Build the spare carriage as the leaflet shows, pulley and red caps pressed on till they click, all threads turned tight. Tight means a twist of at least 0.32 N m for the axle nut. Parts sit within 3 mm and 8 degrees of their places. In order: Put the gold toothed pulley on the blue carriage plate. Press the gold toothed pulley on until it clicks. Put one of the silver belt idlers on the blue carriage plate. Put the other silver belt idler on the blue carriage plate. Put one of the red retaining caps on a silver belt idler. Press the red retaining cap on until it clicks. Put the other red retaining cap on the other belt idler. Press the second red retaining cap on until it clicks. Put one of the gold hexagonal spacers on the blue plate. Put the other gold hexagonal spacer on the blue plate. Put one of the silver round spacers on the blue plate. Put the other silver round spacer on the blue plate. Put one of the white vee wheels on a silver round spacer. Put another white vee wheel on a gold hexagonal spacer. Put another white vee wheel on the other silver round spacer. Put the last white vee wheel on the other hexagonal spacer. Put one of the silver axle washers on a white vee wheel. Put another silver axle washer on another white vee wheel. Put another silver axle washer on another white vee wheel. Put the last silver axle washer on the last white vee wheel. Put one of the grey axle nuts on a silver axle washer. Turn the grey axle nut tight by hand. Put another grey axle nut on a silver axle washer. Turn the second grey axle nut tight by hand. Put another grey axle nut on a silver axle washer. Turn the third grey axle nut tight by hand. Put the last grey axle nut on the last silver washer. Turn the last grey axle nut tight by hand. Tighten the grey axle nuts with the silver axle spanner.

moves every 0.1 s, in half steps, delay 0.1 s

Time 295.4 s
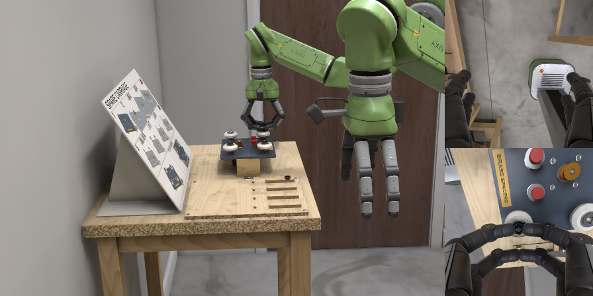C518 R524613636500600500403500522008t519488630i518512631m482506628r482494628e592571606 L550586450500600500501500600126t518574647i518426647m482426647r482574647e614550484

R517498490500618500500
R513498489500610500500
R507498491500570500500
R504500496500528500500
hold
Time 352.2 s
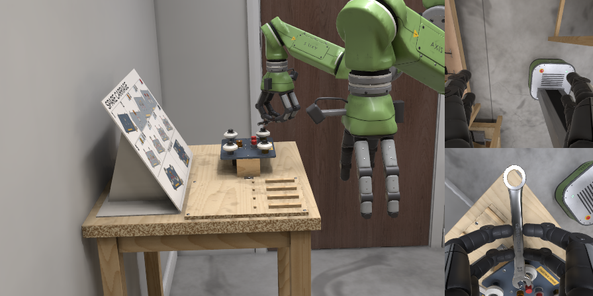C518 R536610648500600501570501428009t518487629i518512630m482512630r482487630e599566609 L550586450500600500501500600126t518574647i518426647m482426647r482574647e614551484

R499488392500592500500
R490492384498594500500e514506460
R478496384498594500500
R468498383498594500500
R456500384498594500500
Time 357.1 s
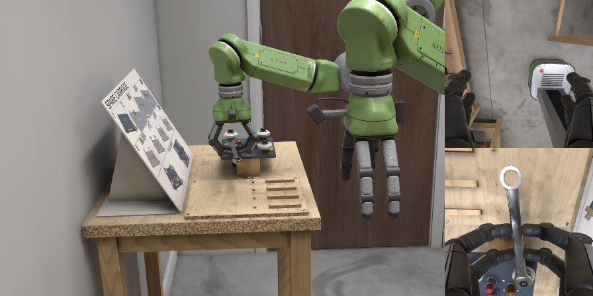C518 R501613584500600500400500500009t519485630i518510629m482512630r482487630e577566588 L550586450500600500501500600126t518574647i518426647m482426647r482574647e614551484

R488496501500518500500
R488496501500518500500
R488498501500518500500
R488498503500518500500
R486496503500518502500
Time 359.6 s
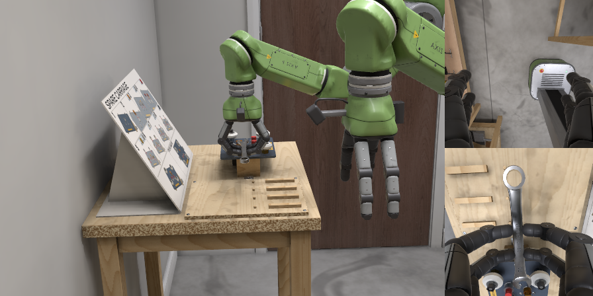C518 R510611578500600500400500504009t518487629i518511630m482513630r482487629e582571585 L550586450500600500501500600126t518574647i518426647m482426647r482574647e614551484

R585498503500476498500
R573504505500480498500
R549508503500488498500
R526508501500494498500
hold
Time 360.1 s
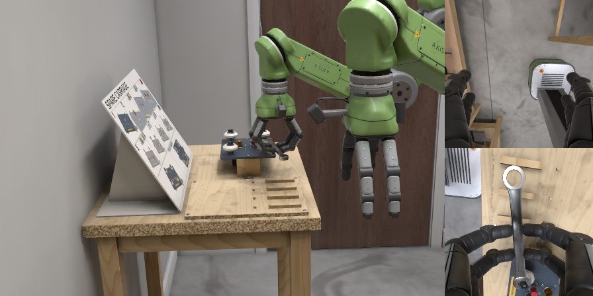C518 R528611579499600500401499487009t518487629i518511630m482513630r482487629e599577587 L550585450500600500501500600126t518574647i518426647m482426647r482574647e614551484

hold
R502500502502500498500
Re506484501
hold
hold
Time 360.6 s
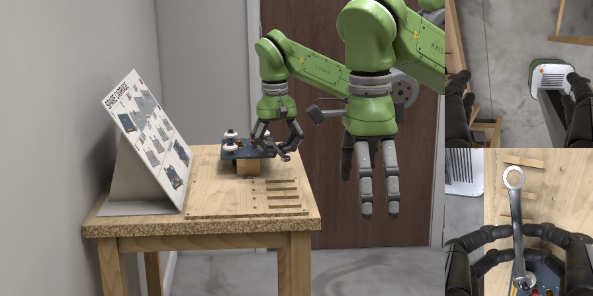C518 R528612580501600500401501486009t518487629i518511630m482513630r482487629e600577587 L550586450500600500501500600126t518574647i518426647m482426647r482574647e614551484

R500496504498498502500
R499492512498494502500
R497490526500488502500
R496486543500480500500
R495484565500468500500
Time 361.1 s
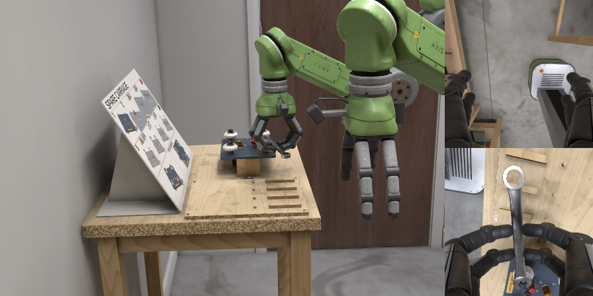C518 R527611583499600500402499480009t518487629i518511630m482513630r482487629e600576588 L550586450500600500501500600126t518574647i518426647m482426647r482574647e614551484

R493482585500460500500m500492495r500507497
R488480600500454500500
R489482606502450500500
R487486608502448500500
R487490610502446502500
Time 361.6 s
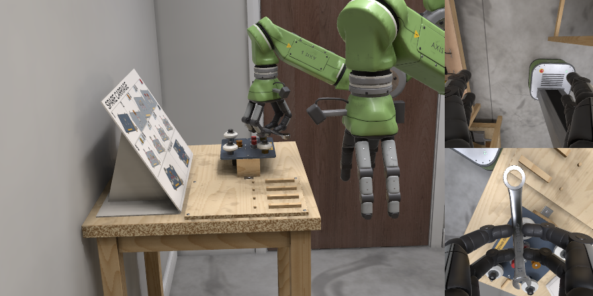C518 R524607604500600499415500448009t518487629i518511630m482512630r482487630e596571594 L550586450500600500501500600126t518574647i518426647m482426647r482574647e614551484

R487492610502448502500
R487500610502448500500
R487514610502446500500
R487530608500446502500
R489544604500450502500
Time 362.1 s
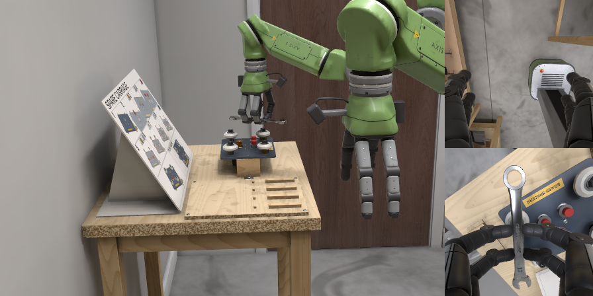C518 R519608636501600499454500411009t518487629i518511630m482512630r482487630e588566606 L550586450500600500501500600126t518574647i518426647m482426647r482574647e614551484

R488552598502454502500
R490556581502460504500
R492558563502468504500t501503499i499494497m499493497
R494554543502478502500
R496546524504486502500
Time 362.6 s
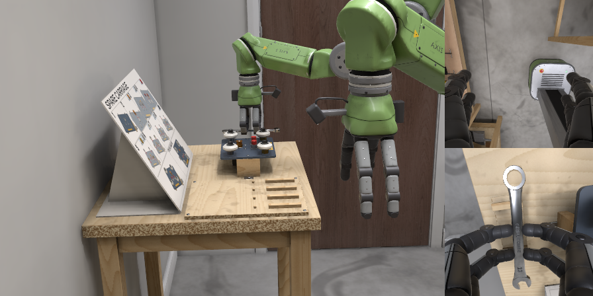C518 R516623658501600498488498401009t518486630i518511630m482512630r482487630e582562618 L550585450500600500501500600126t518574647i518426647m482426647r482574647e614551484

R499534508
R502524500
R502516498
R502514498500500502500
R500510498
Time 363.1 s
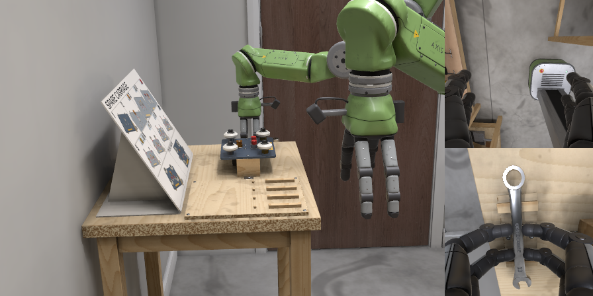C518 R516630661500600500493500400009t519486630i518511630m482512630r482487630e581562620 L550586450500600500501500600126t518574647i518426647m482426647r482574647e614551484

R502506498
R502502498
hold
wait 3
R502498496
hold
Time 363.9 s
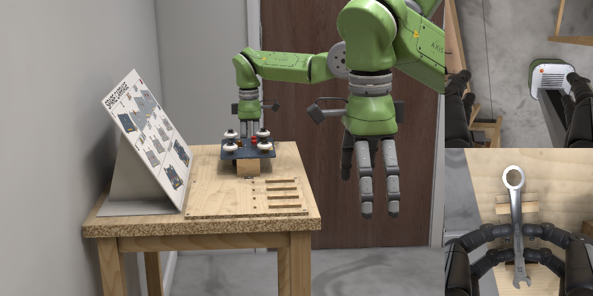C518 R515632661500600500493500400009t519486630i518511630m482512630r482487630e581562620 L550586450500600500501500600126t518574647i518426647m482426647r482574647e614551484

hold
hold
R502500500500502500500t500502499i500497499m500496499r500504499
Rt500500499i500499500m500499500r500501500
Rt500499500i500501500m500501500r500499500
Rt500498500i500502500m500502500r500498500
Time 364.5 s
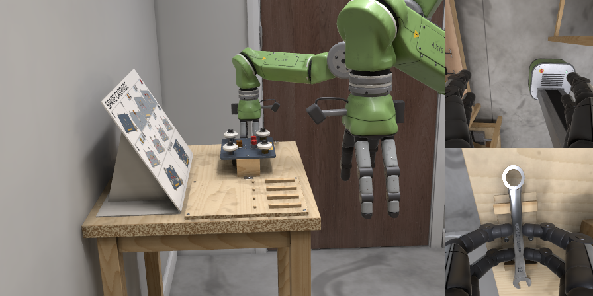C518 R515632660500600500492500400010t519486630i518512630m482513631r482487630e581562619 L550586450500600500501500600126t518574647i518426647m482426647r482574647e614551484

Rt500498500i500502499m500502499r500498499
R502498498t500497500i500503500m500503500r500497500
R500490498
R500482498500498500500i500504500m500503500
R502476500i500503500
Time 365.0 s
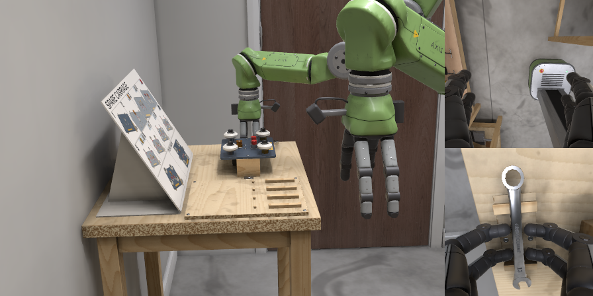C518 R515632660500600500492500400017t519482630i518515630m482516630r482484630e581562619 L550586450500600500501500600126t518574647i518426647m482426647r482574647e614551484

R502478498500498500500t500500501i500502501
Ri500501501r500499501
R502494498
R502498500
hold
hold
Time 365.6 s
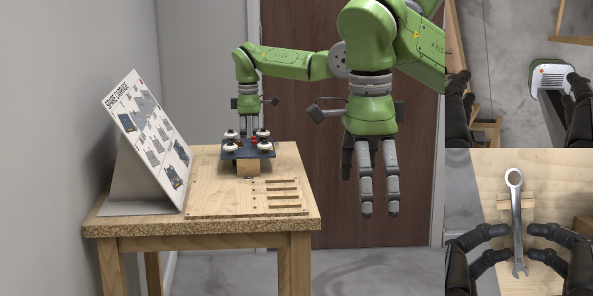C518 R515628660500600500493500400020t519482631i518518631m482518630r482482631e581562619 L550586450500600500501500600126t518574647i518426647m482426647r482574647e614551484

hold
R504502500t499501500m500499500
R504508500
R502514500
R500514500
R502510500
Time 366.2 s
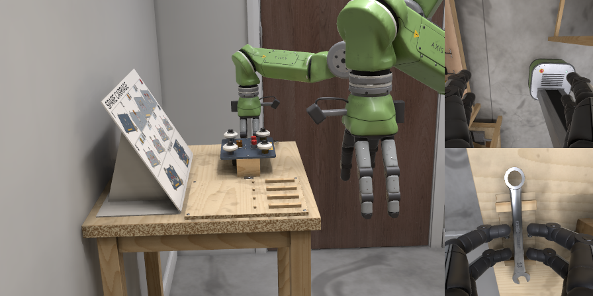C518 R515630660500600499493499400019t518483631i518518631m482517630r482482631e581562619 L550586450500600500501500600126t518574647i518426647m482426647r482574647e614551484

R504508498
hold
hold
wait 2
Rt500502500i500497500m500498501r500503500
Rt500505500i500495500m500496501r500505500
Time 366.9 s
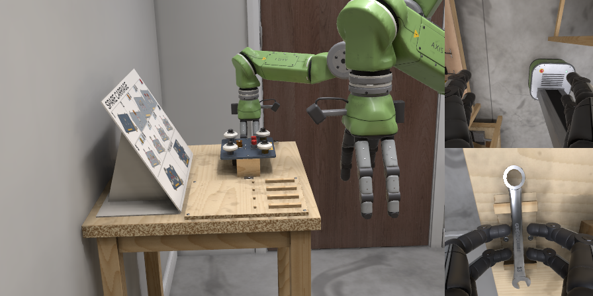C518 R515632660500600500493500400019t518483631i518518631m482517630r482482631e581562619 L550586450500600500501500600126t518574647i518426647m482426647r482574647e614551484

R502498500i500495500m500495500r500505500
Rt500504500i500495500m500495500r500505500
Rt500498500i500499500m500499500r500503500
Rt500500499i500497498m500497498r500503498
Rt500503497i500494496m500493496r500506496
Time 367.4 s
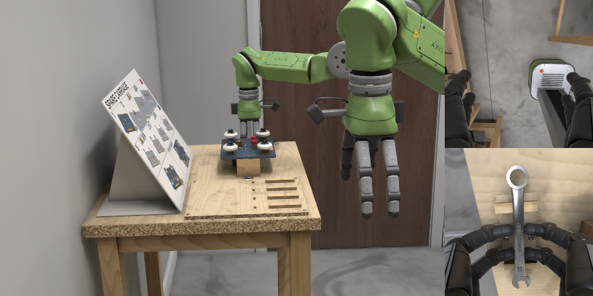C518 R515632660500600500493500400011t518487631i518514631m482514632r482487632e581562620 L550586450500600500501500600126t518574647i518426647m482426647r482574647e614551484

Rt500505497i500492495m500491495r500508495
hold
Ri500494497
Rr500508496
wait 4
R502496500
hold
hold
hold
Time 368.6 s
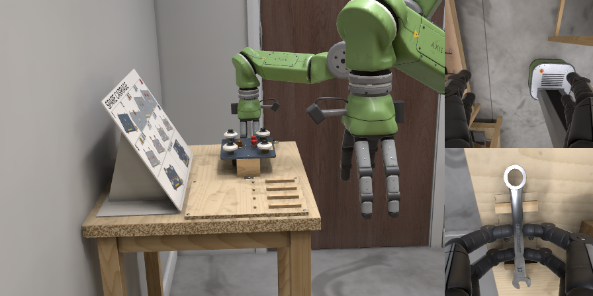C518 R515632660500600500493500400009t518487630i518512629m482513630r482487630e581562620 L550586450500600500501500600126t518574647i518426647m482426647r482574647e614551484

R502494498502500500500
R502490498
R502478498
R504464496500502502500
R504444483500508502500
R511430467500514500500
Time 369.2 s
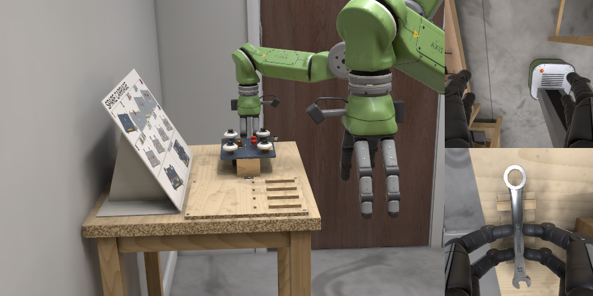C518 R515628660499600500493500400009t518487630i518512629m482513630r482487630e581563619 L550586450500600500501500600126t518574647i518426647m482426647r482574647e614551484

R516422442500524498500
R522424417498534498500
R525438393498546498500
R527456377498556498500
R524478367498560498500
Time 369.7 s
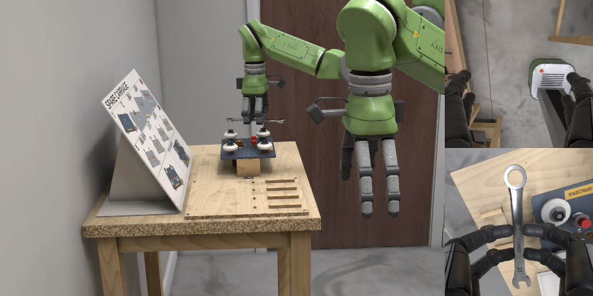C518 R520610643499600501467500405009t518487630i518512629m482513630r482487630e588566610 L550585450500600500501500600126t518574647i518426647m482426647r482574647e614551484

R522492365498562498500e534516442
R518500367498562498500
R515502370498562498500
R513506374498562498500
R510508380498560500500
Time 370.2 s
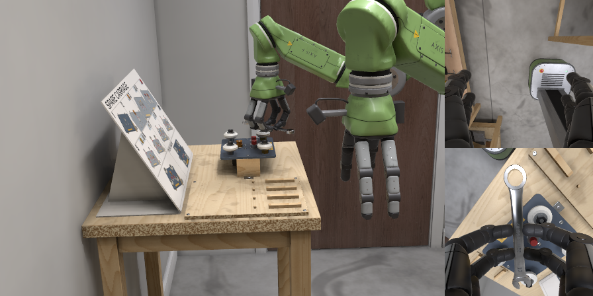C518 R525607612499600501426500433009t518487630i518512629m482513630r482487630e597571595 L550586450500600500501500600126t518574647i518426647m482426647r482574647e614551484

R507512393498556500500
R507516409498548500500
R505516431498538500500
R503516453498526500500
R502512476498514500500i500495499
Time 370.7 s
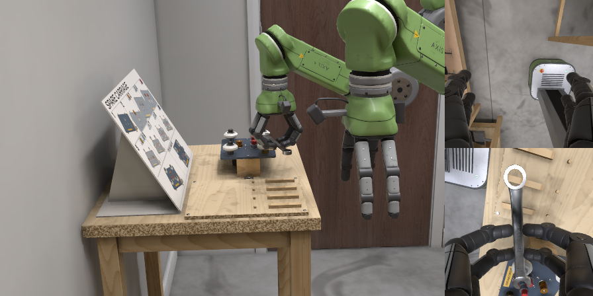C518 R528610583499600502402500479009t518487630i518512629m482513630r482487630e600576588 L550586450500600500501500600126t518574647i518426647m482426647r482574647e614551484

R503508490498506500500
Re506476501
hold
R500498500498500500500
hold
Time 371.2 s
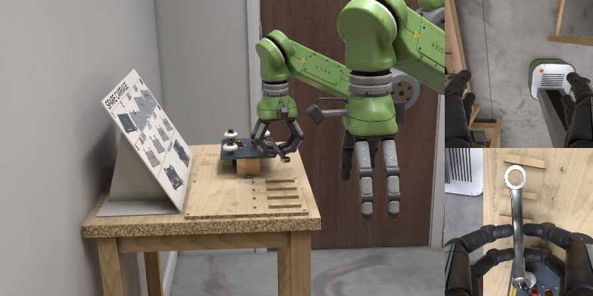C518 R528612580500600501401500485009t518487630i518512631m482513630r482487630e600577587 L550586450500600500501500600126t518574647i518426647m482426647r482574647e614551484

hold
Ri500494497
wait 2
R504498502
R504500504
Re506474499
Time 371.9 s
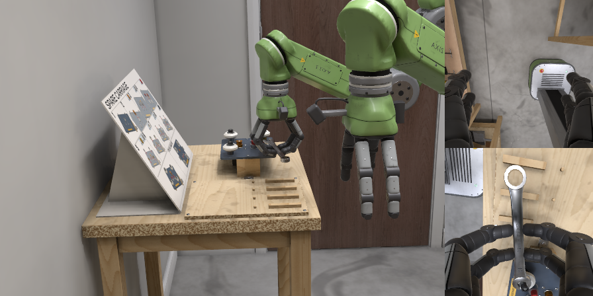C518 R528612579500600500401500486009t518487630i518512630m482513630r482487630e600577587 L550586450500600500501500600126t518574647i518426647m482426647r482574647e614551484

hold
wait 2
R500500500
R498502502
R498502504
R501502506
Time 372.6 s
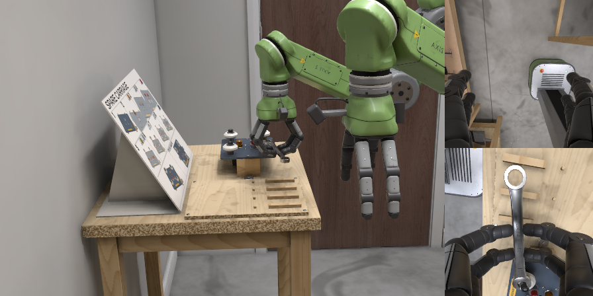C518 R528613580500600500401500486009t518487630i518512630m482513630r482487630e600577587 L550586450500600500501500600126t518574647i518426647m482426647r482574647e614551484

R499502508502500500500
R499500508
R499498508
R499498510
R497498510
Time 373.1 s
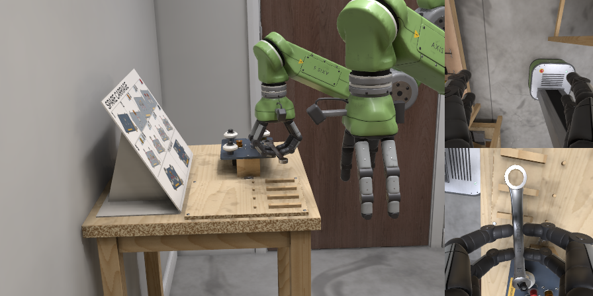C518 R527614582500600501401500486009t518487630i518512630m482512630r482487630e599577587 L550586450500600500501500600126t518574647i518426647m482426647r482574647e614551484

R497498510
R497498510
R495498507500506500500
R492498503500514500500
R490498499500518500500
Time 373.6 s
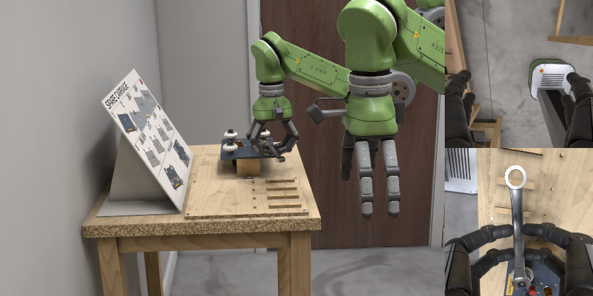C518 R526614584500600501401500486009t518487630i518512630m482512630r482487630e598577588 L550586450500600500501500600126t518574647i518426647m482426647r482574647e614551484

R490498499500518502500
R492498499500516502500
R490498501500516500500
R488498501500518500500
R490498501500518500500
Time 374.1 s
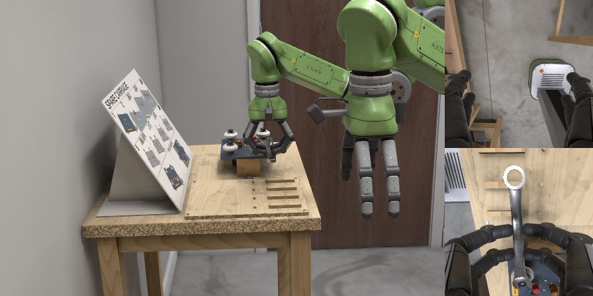C518 R523613584500600501400500501009t518487630i518512630m482512630r482487630e595576588 L550586450500600500501500600126t518574647i518426647m482426647r482574647e614551484

R488498501500518500500
R488498503500518500500
R488498503500518502500
R488498503500518502500
R488498503500518500500
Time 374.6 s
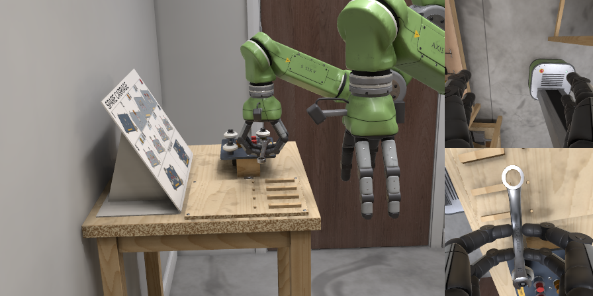C518 R520614584500600501402500519009t518486630i518511630m482512630r482487630e593576588 L550586450500600500501500600126t518574647i518426647m482426647r482574647e614551484

R488496503500518500500
R488498505500518500500
R486498505500518502500
R486498505500518502500
R488496505500516500500
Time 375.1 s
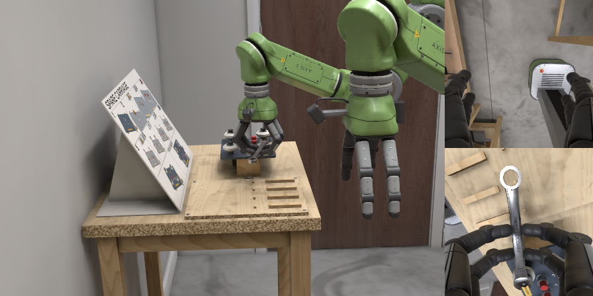C518 R517614584500600501406500533009t518486631i518510630m482512630r482487630e590575588 L550586450500600500501500600126t518574647i518426647m482426647r482574647e614551484

R490498505500512500500
R494498505t501506496i500496498m500494497
R500498502500500500500
R502498500500496500500
hold
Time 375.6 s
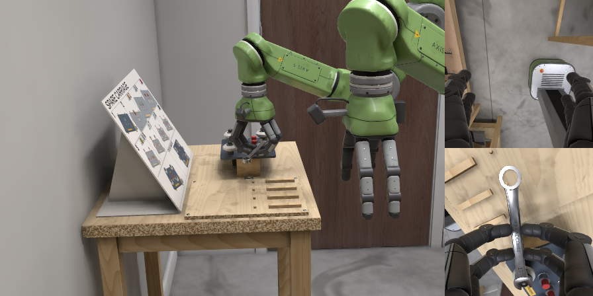C518 R516614585500600501409500542009t519485630i518510630m482512630r482487630e589574588 L550586450500600500501500600126t518574647i518426647m482426647r482574647e614551484

hold
hold
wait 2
R498496502
R496496502498504500500
R494496505498508500500
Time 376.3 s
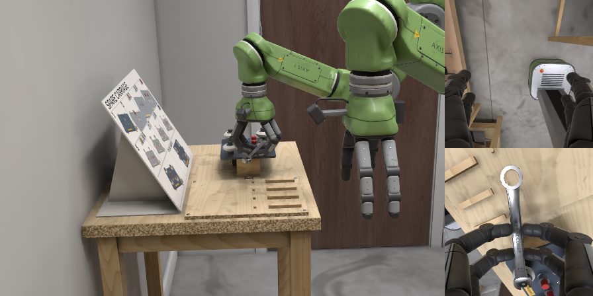C518 R516614585500600501409500541009t519486630i518510630m482512630r482487630e589574588 L550586450500600500501500600126t518574647i518426647m482426647r482574647e614551484

R492496505498508502500
hold
R494496505500502500500
hold
hold
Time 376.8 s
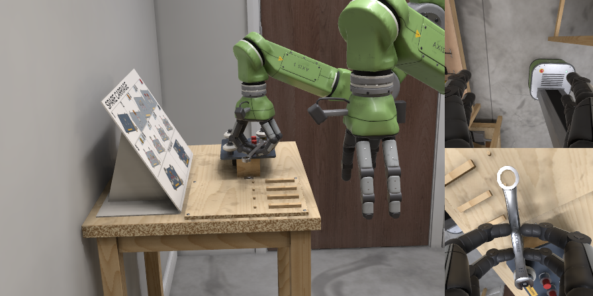C518 R515613585500600499411500545009t519485630i518510630m482512630r482487630e588574588 L550586450500600500501500600126t518574647i518426647m482426647r482574647e614551484

R504496500500486500500
R510496497500472502500
R510498497500478500500
R506498495
R503498490500498500500
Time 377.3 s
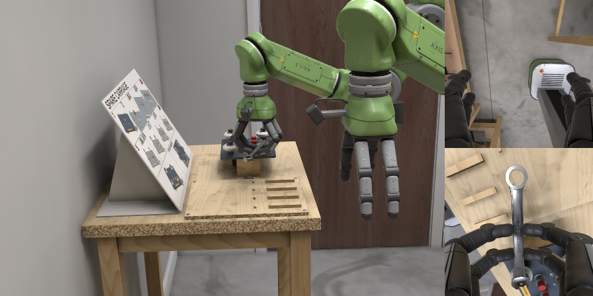C518 R516613585499600500406500534009t519487629i518512630m482512630r482487630e590575588 L550586450500600500501500600126t518574647i518426647m482426647r482574647e614551484

R502498482i500494497
R502498478
R500498478
R500498482
R501494488
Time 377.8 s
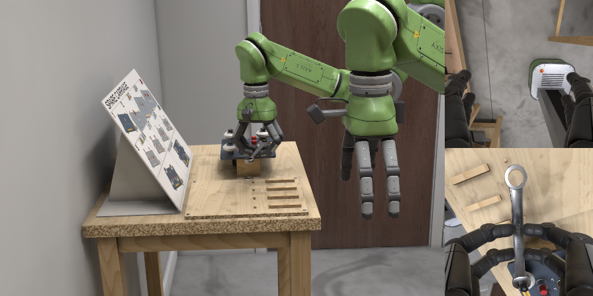C518 R516613581500600500406500533009t519487629i518512630m482513630r482487630e590575586 L550586450500600500501500600126t518574647i518426647m482426647r482574647e614551484

R504490500500496500500
R503488510500492500500
R503482528500484500500
R503476546500472500500
R503474566500458500500
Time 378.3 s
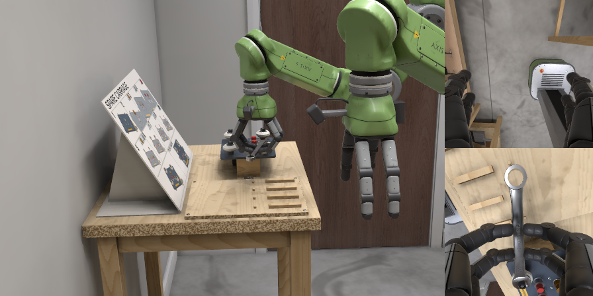C518 R516611580500600500404500529009t519487629i518512630m482513630r482487630e589574587 L550586450500600500501500600126t518574647i518426647m482426647r482574647e614551484

R503476584500446500500t499504498i501494496m501493496r501507496
R502480598500438500500
R503484608500430500500
R502492612502428500500
R501496610502428500500
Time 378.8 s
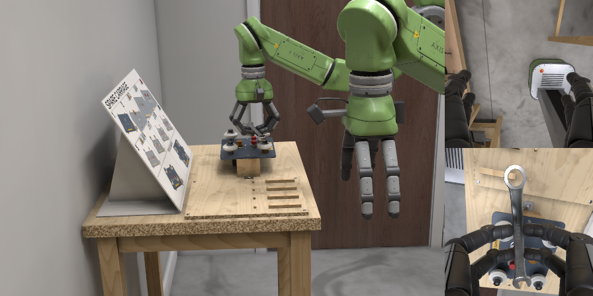C518 R516605603500600499403499477009t518487629i518512629m482513630r482488630e588570595 L550586450500600500501500600126t518574647i518426647m482426647r482574647e614551484

R501500610502428500500
R503504610502428500500
R503516610502428502500
R503530608500428502500
R501542604500430502500
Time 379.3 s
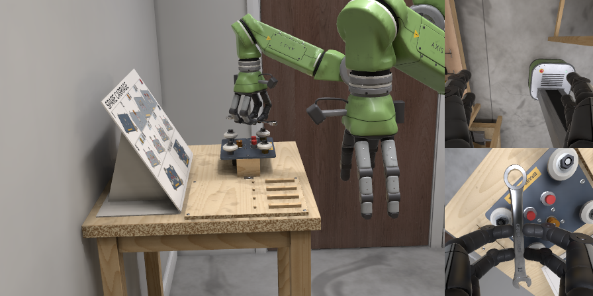C518 R516606630500600499432500427009t518487629i518512629m482513630r482488630e585566607 L550586450500600500501500600126t518574647i518426647m482426647r482574647e614551484

R500550599502434502500
R501556584502444502500
R503558566502456502500
R502554542502472502500
R502548522502484504500
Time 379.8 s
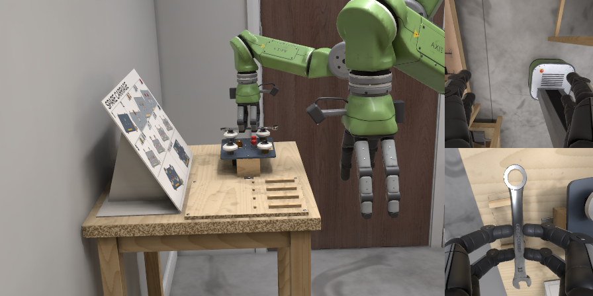C518 R515621657501600498487498401009t518487629i518512629m482513630r482488630e581562618 L550585450500600500501500600126t518574647i518426647m482426647r482574647e614551484

R501536508502492504500
R500524500
R500516498
R502514496
R502510498
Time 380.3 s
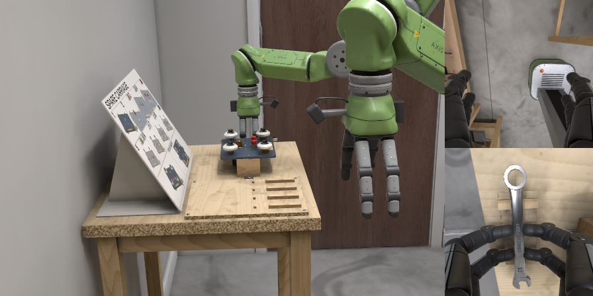C518 R515630661500600499494499400009t518487629i518512629m482513630r482488630e580562620 L550585450500600500501500600126t518574647i518426647m482426647r482574647e614551484

R502506498
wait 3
Rt500503498i501494497m501492496r501507496
hold
R502496498
hold
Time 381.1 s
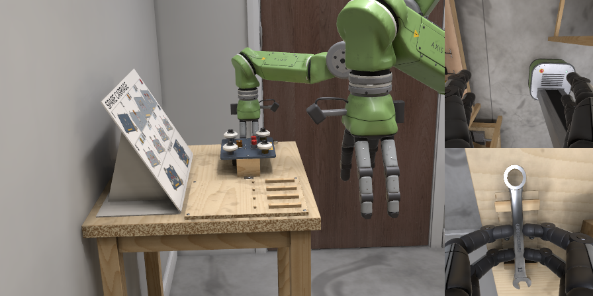C518 R515632660500600499494499400009t518487629i518512629m482513630r482488630e580562620 L550586450500600500501500600126t518574647i518426647m482426647r482574647e614551484

hold
R502498498
hold
Rt500503499i501496498m501494497r501506497
Rt500501499i500498499m500498499r500502499
R502498500500502500500t500499500i500501500m500501500r500499500
Rt500499500i500501500m500501500r500499500
Rt500498500i500502500m500502500r500498500
Rt500497500i500502500m500502500r500498500
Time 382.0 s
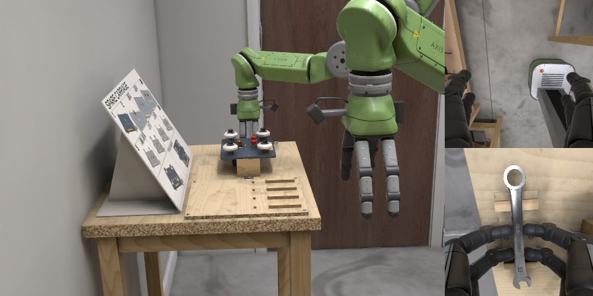C518 R515632660500600499493499400012t518486630i518513630m482514631r482486630e580562620 L550586450500600500501500600126t518574647i518426647m482426647r482574647e614551484

R502494498t500494500i500506500m500506500r500494500
R503484494t500489501i500512501m500511500r500489500
R505468487t500487501i500515501m500514500r500486500
R508442477
R511422467t501495500
